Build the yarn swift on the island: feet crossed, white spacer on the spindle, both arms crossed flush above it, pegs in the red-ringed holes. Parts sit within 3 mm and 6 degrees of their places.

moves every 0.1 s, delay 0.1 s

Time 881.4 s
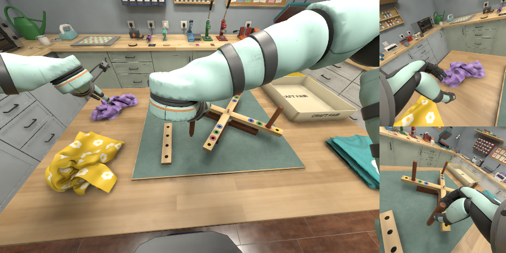C548 R505568321479593530582500557015t513526605i520554605m505552605e565505294 L417573350519590540590500457043t512488605i520433606m505433605e389512263 E495537

R538497500
R529502500
R516506500
R506507500
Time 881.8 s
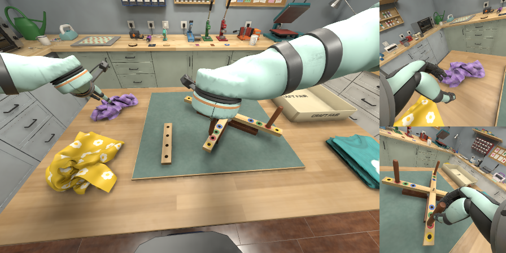C548 R521567322480593530582499557015t513526605i520554605m505552605e580504290 L417573351519590540590500457043t512488605i520433606m505433605e389512264 E495537

hold
R500500499
hold
hold
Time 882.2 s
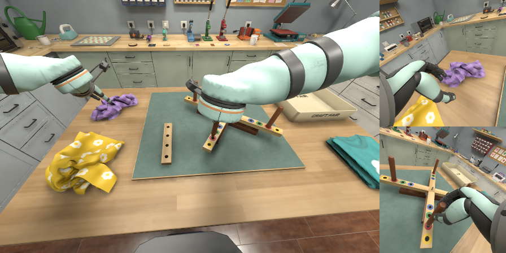C548 R523570322481593530582499557015t513526605i520554605m505552605e581505290 L417573351519590540590500457043t512488605i520433606m505433605e389512264 E495537

hold
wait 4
R502499498
R502499497
R501500498
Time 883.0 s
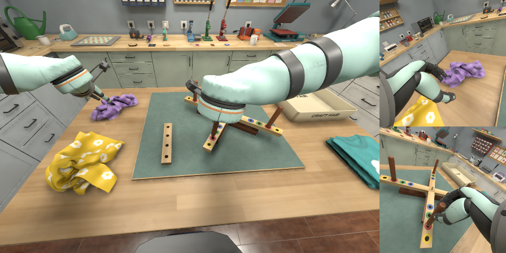C548 R523570322481593530582499557015t513526605i520554605m505552605e581505290 L417573351519590540590500457043t512488605i520433606m505433605e389512264 E495537

R501501499
R501503499
R501503499
R501503499
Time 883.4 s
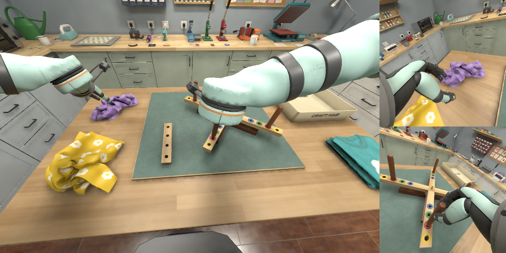C548 R523571322481593530583499556015t513526605i520554605m505552605e581506291 L417573351519590540590500457043t512488605i520433606m505433605e389512264 E495537

R500504499
R500505499500500499500
R499506499
R499505499499500499500
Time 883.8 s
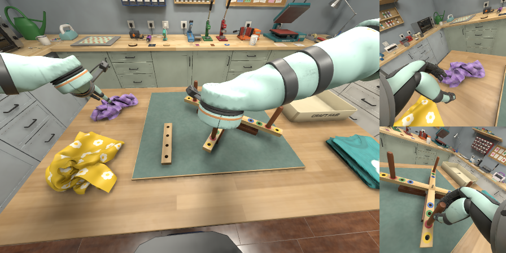C548 R523573322481594530582499557015t513526605i520554605m505552605e580507292 L417573351519590540590500457043t512488605i520433606m505433605e389512264 E495537

R500503499
hold
hold
hold
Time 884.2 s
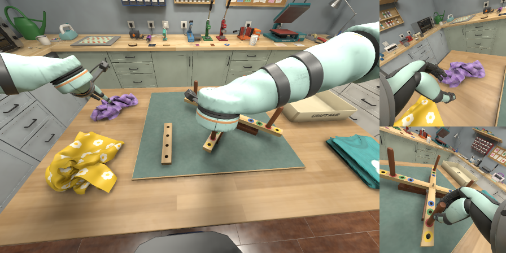C548 R523575322482594529582498557015t513526605i520554605m505552605e579508293 L417573350519590540590500457043t512488605i520433606m505433605e389512264 E495537

Rt500501500
Rt500501500m500499500
Rt500499500i500501500m500501500
Rt500498500i500502500m500502500
Rt500497500i500503500m500503500
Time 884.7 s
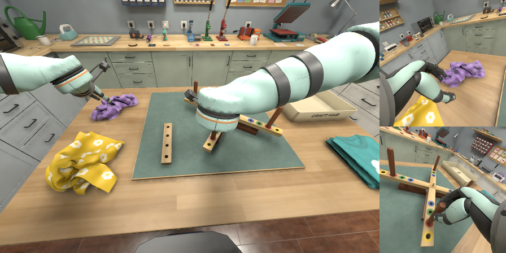C548 R523575322482594529582498557016t513525605i520555605m505553606e579508292 L417573351519590540590500457043t512488605i520433606m505433605e389512264 E495537

Rt500495500i500505500m500506500
Rt500494500i500505500m500506500
Ri500503500
Ri500501500
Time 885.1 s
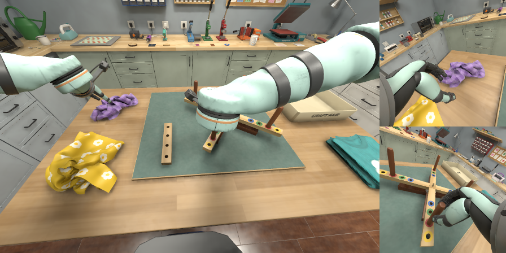C548 R523575322482594529582498557027t513520605i520560605m505559606e579508293 L417573351519590540590500457043t512488605i520433606m505433605e389512264 E495537

hold
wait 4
R500491499
R500483499
R501478499e503493494
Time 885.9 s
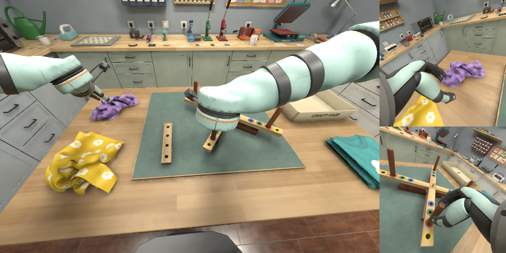C548 R523574322482594529582498557029t512519605i520560605m505560606e580507292 L417573350519590540590500457043t512488605i520433606m505433605e389512264 E495537

R501476499e504493494
R501473501
R502471506501500500500m500501500
R506471519502500501500
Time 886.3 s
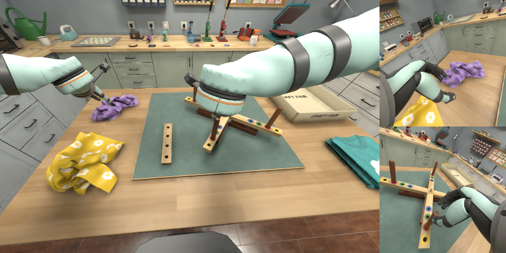C548 R523564322482594529582498557029t512519605i520560605m505560606e582503289 L417573351519590540590500457043t512488605i520433606m505433605e389512264 E495537

R509473532503500503500
R510476534503500503500
R509480529503500502500
R507485521503500502500
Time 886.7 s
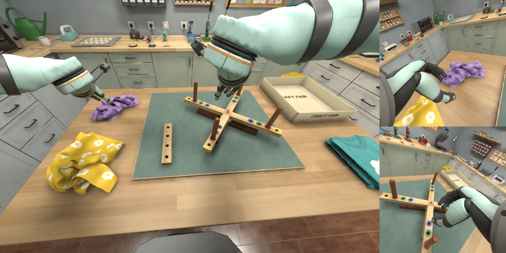C548 R526553334479593531583499556030t512518605i520560605m505561606e585501285 L417573351519590540590500457043t512488605i520433606m505433605e389512264 E495537

R504490513
R502493506
R501496503
R501498501
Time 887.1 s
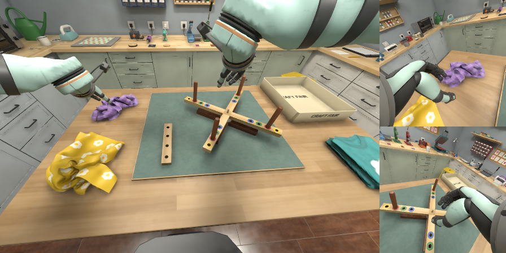C548 R527548342478592533583500556030t512518605i520560605m505561606e586502285 L417573351519590540590500457043t512488605i520433606m505433605e389512264 E495537

R501498500
hold
hold
hold
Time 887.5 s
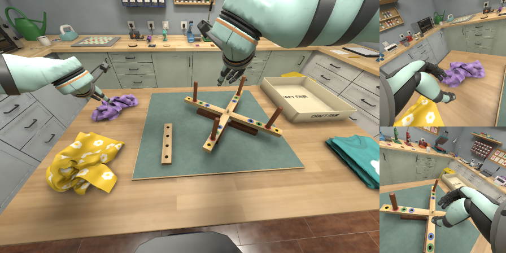C548 R528548342478591534583499557030t512518605i520560605m505561606e586502285 L417573351519590540590500457043t512488605i520433606m505433605e389512264 E495537

hold
hold
R500499499
hold
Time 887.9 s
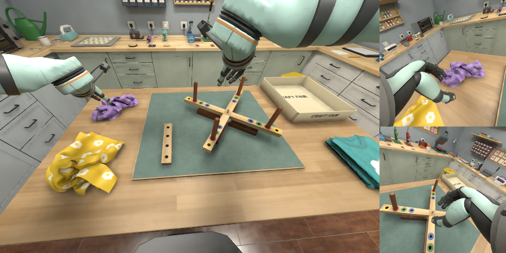C548 R528548342478591534583499556030t512518605i520560605m505561606e586501285 L417573351519590540590500457043t512488605i520433606m505433605e389512264 E495537

hold
hold
hold
hold
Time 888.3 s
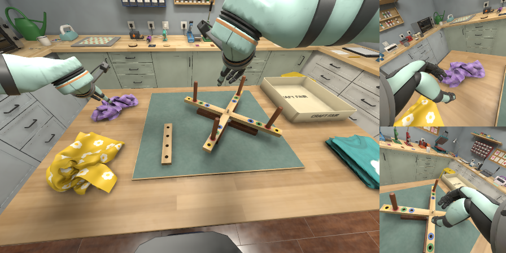C548 R527548342478591534583499556030t512518605i520560605m505561606e586502285 L417573351519590540590500457043t512488605i520433606m505433605e389512264 E495537

done
